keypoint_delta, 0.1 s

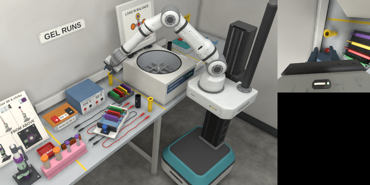R -200 949 1396, -41 80 44, 75 57 -34, 39. Base. Camera 1117, 0 63 78, 100 0 0

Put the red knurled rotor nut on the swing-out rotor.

R501500502519498521480500479 B500500500
